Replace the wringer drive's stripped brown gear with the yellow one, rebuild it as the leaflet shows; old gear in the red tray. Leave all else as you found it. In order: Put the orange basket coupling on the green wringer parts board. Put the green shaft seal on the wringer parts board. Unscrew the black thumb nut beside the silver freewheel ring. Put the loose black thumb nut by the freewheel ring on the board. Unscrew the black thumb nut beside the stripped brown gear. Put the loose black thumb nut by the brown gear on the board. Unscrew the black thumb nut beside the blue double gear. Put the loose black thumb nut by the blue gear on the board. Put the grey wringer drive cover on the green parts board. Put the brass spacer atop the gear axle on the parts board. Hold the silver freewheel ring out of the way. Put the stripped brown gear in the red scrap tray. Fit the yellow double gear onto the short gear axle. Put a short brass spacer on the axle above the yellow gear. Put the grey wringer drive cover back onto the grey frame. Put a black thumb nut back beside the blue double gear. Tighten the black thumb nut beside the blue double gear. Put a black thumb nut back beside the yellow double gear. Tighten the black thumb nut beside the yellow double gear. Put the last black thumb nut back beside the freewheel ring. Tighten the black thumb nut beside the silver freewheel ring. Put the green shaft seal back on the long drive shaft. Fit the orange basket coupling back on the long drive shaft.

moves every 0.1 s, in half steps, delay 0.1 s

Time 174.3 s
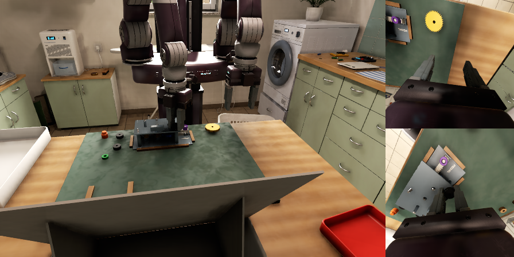C530 R490590413500600499597500475024e475470441 L541575420499600500599501515070e542463463

R500498503500390500500
R500498503500390500500
R500498503501390501500
R500498503501390501500
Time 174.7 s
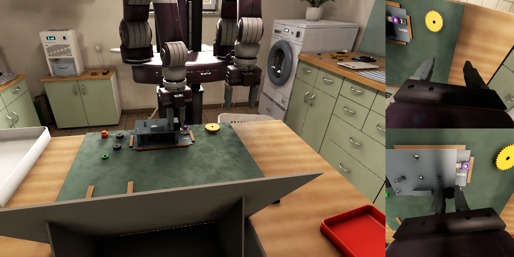C530 R490590413500600499589500545024e475470441 L541575420499600500599501515070e542463463

R500498503500388500500
R500498503501388499500
R500498503501390499500
R499498501500390500500
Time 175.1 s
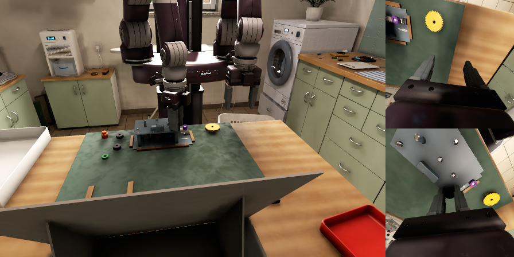C530 R490590413500600499517501598024e475470441 L541575420499600500599501515070e542463463

R499498501500390500500
R500498503500388500500
R500498503500390500500
R500498503500390500500
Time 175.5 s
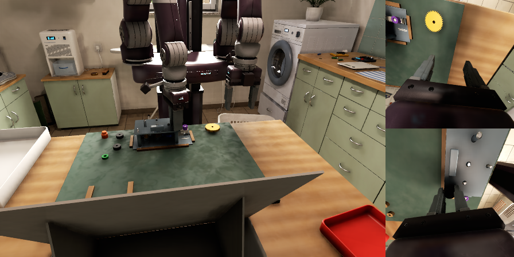C530 R490590413500600499439501579024e474470441 L542575420499600500599501515070e542463463

R500498503500388500500
R500498503501388501500
R500498503501390501500
R500498503500398500510
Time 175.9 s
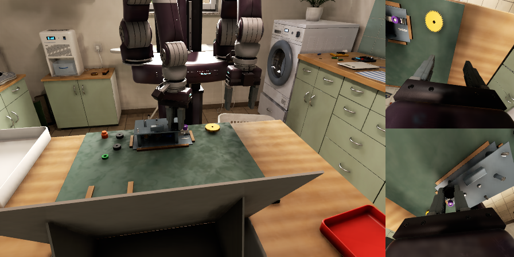C530 R490590413500600499402500519024e474470441 L541575420499600500599501515070e542463463

R499498501500434500507
hold
hold
R501498501500508500500
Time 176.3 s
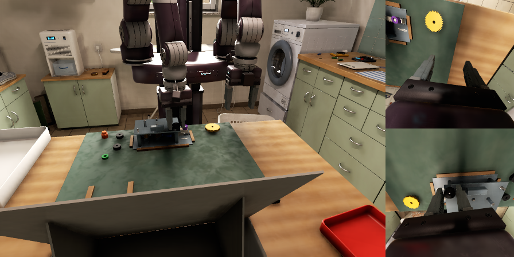C530 R490590413500600499405500470031e474470441 L542575420499600500599501515070e542463463

R501498501500544500500
R499498501500582500500
R499500501500600500500
R500500503500604500500
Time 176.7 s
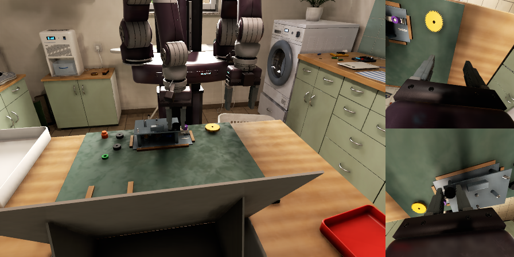C530 R490589413500600500401500511031e474470441 L542575420499600500599501515070e542463463

R500498503500606500500
R499498501499606501500
R499498501499604501500
R500498503500604500500
